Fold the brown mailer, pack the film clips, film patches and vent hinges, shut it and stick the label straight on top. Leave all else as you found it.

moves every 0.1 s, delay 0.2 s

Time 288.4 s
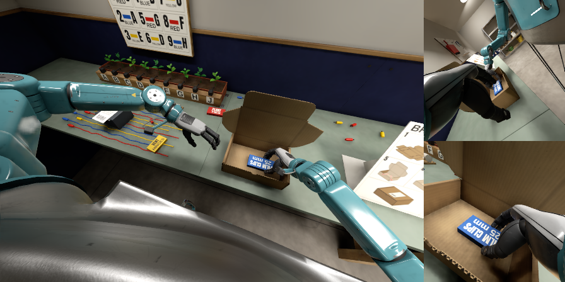C554 R559636318463593510523499597050t515513624i521579626m504577625e605595225 L494607323532594488411534530072t515497624i521410625m504409625e397547311 E520554

Rt500505500i500496500m500498500
Rt500499500i500501500m500501500
Rt500499500i500501500
Rt500499500i500502500m500502500
Rt500498500i500502500m500503500
Rt500495500i500506500m500507500
Rt500494500i500507500m500508500
Rt500497500
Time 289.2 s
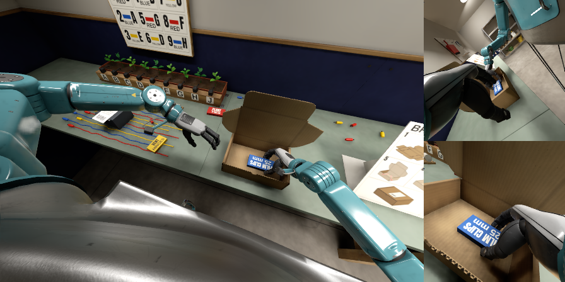C554 R559636318464593510523499597059t515509625i521583626m504582625e605595224 L494607323532594488411534530072t515497624i521410625m504409625e397547311 E520554

Ri500502500
hold
hold
R500498500
R500487500e506495503
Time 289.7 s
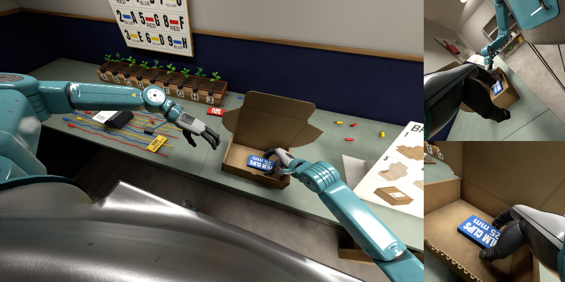C554 R559636318463593510523499597067t515506625i521588626m504588625e605595224 L494607323532594488411534530072t515497624i521410625m504409625e397547311 E520554

R501474500
R501460500
R501451498500498499500
R505453489502492496500
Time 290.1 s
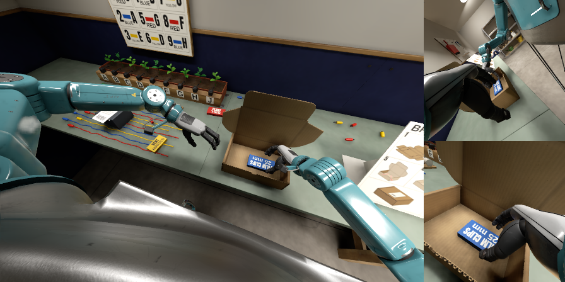C554 R560625318463593510523499597067t515506625i521588626m504588625e608592227 L494607323532594488411534530072t515497624i521410625m504409625e397547311 E520554

R512461479503486492500
R516473472504481489500
R518483468505478487500
R519489466505477486500
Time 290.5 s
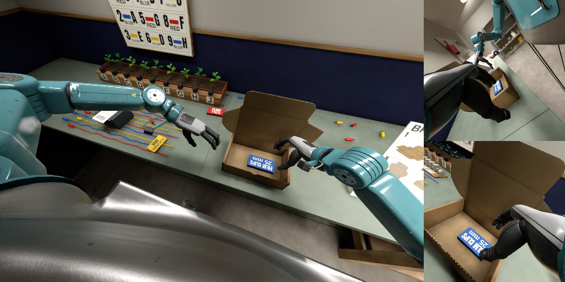C554 R564609311472596508505493600067t515506625i521588626m504588625e618582224 L494607323532594488411534530072t515497624i521410625m504409625e397547311 E520554

R519490466505477487500
R519490466505477487500
R518490469504479488500
R511494480502487492500
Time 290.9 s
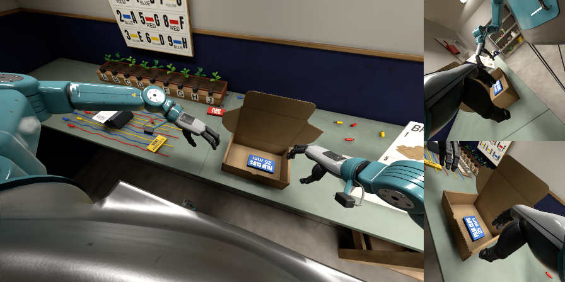C554 R572605298487599509474487596067t515506625i521588626m504588625e626571214 L494607323532594488411534530072t515497624i521410625m504409625e397547311 E520554

R504498493501495497500
hold
hold
hold
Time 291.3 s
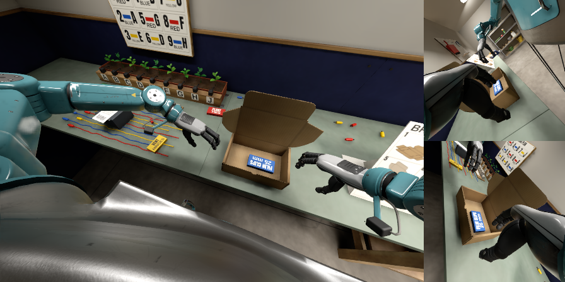C554 R576603291495599512458487590067t515506625i521588626m504588625e631558205 L494607323532594488411534530072t515497624i521410625m504409625e397547311 E520554

hold
B500501500
B500505500
B501512500
B502519501
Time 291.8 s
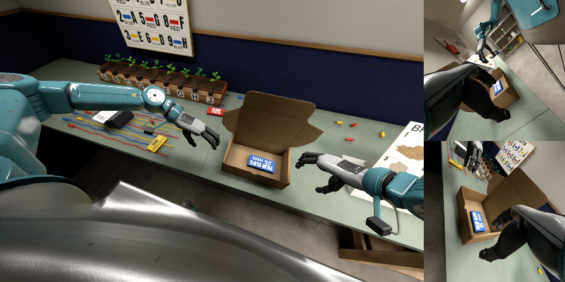C554 R576603291495599511458488590067t515506625i521588626m504588625e631558205 L494607323532594488411534530072t515497624i521410625m504409625e397547311 E520554

B502525501
B502530501
B502535500
B503541500
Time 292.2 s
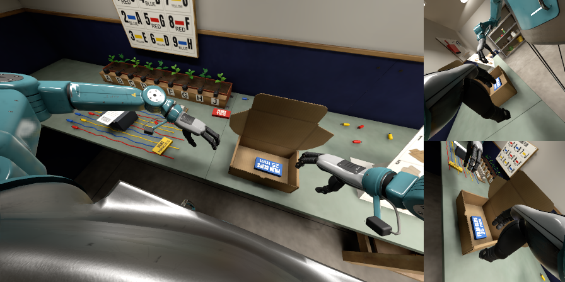C554 R576603291495599511458488590067t515506625i521588626m504588625e630558205 L494607323532594488411534530072t515497624i521410625m504409625e397547311 E520554

B503546501
B504551502
B504555501
B504559501
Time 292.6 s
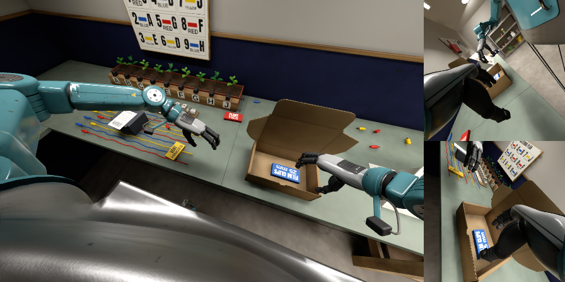C554 R576603291495599511458487590067t515506625i521588626m504588625e630558205 L494607323532594488411534530072t515497624i521410625m504409625e397547311 E520554

B504562501
B505565502
B505567502
B505569501
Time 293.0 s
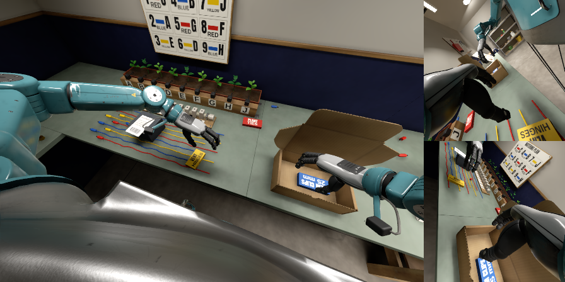C554 R576603291495599511458487590067t515506625i521588626m504588625e631558205 L494607323532594488411534530072t515497624i521410625m504409625e397547311 E520554

B505570501
B505571502
B505572502
B505572501
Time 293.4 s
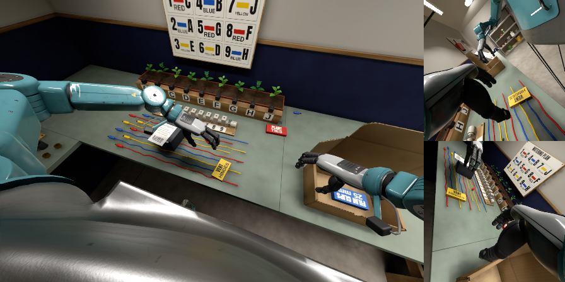C554 R576603291495599511458488590067t515506625i521588626m504588625e631558205 L494607323532594488411534530072t515497624i521410625m504409625e397547311 E520554

B505571501
B505570502
B505568502
B505565501
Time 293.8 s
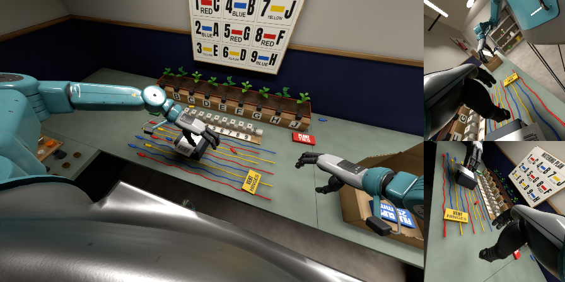C554 R576603291495599511458488590067t515506625i521588626m504588625e634558203 L494607323532594488411534530072t515497624i521410625m504409625e401547309 E520554

B505562501
B504559501
B504555501
B504551501
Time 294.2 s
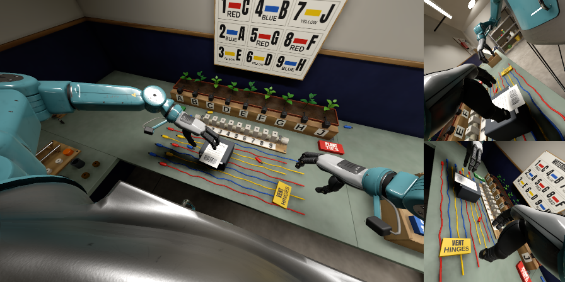C554 R576603291495599511458488590067t515506625i521588626m504588625e631558205 L494607323532594488411534530072t515497624i521410625m504409625e397547311 E520554

B503547501
B503542501
B503536501
B502531501
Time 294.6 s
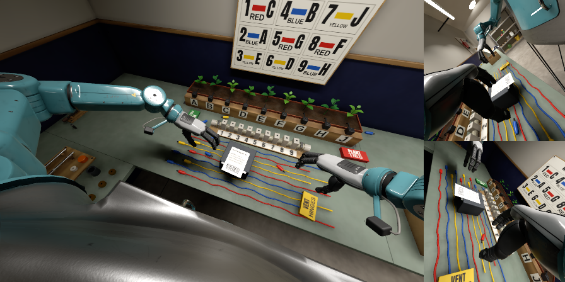C554 R576603291495599511458488590067t515506625i521588626m504588625e631558205 L494607323532594488411534530072t515497624i521410625m504409625e397547311 E520554

B501525501
B501519500
B501513500
B501507500
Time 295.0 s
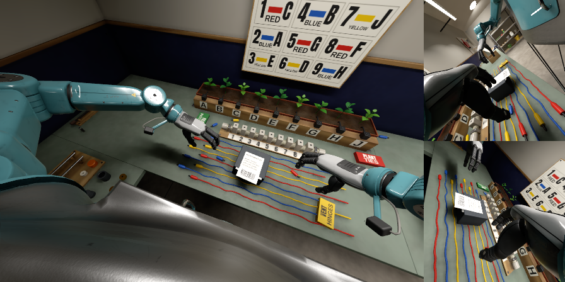C554 R576603291495599511458488590067t515506625i521588626m504588625e632558205 L494607323532594488411534530072t515497624i521410625m504409625e398547310 E520554

hold
hold
hold
hold
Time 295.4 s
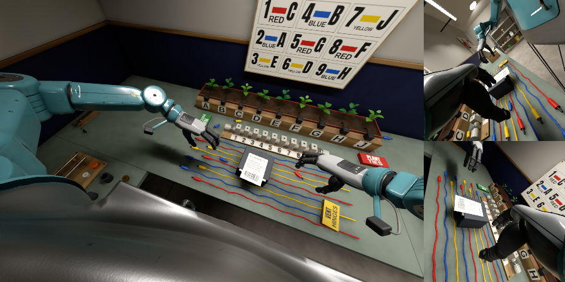C554 R576603291495599511458488590067t515506625i521588626m504588625e631558205 L494607323532594488411534530072t515497624i521410625m504409625e397547311 E520554

hold
hold
hold
hold
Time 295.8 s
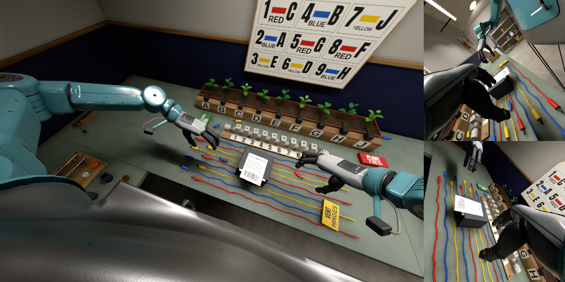C554 R576603291495599511458488590067t515506625i521588626m504588625e631558205 L494607323532594488411534530072t515497624i521410625m504409625e397547311 E520554

L501499501500500499500
L505497503501499497500
L510493507502498494500
L515489510503497491500
L519486515505496488500e505504503
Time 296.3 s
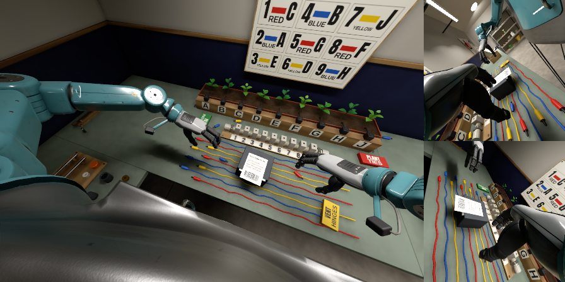C554 R576603291495599511458488590067t515506625i521588626m504588625e631558205 L496605324536593490412538529072t515497624i521410625m504409625e397548311 E520554

L522482520506494486500e505504503
L524479526508491484500e506506503
L525477531509489484500e506509503
L523475538510486484500e507510503
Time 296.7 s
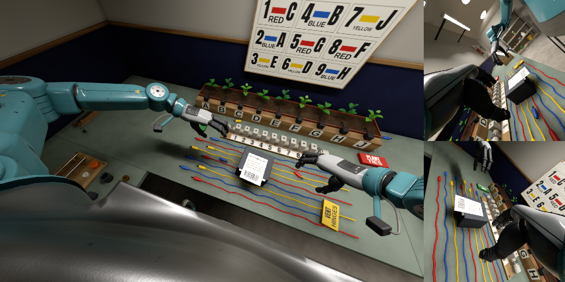C554 R576603291495599511458488590067t515506625i521588626m504588625e631558205 L506597333554584501419552526072t515497624i521410625m504409625e399550312 E520554

L520476543510483485500e508512503
L515478549510480487500e508513502
L509483552509478490500e508515501
L502490554508476494500e508516500
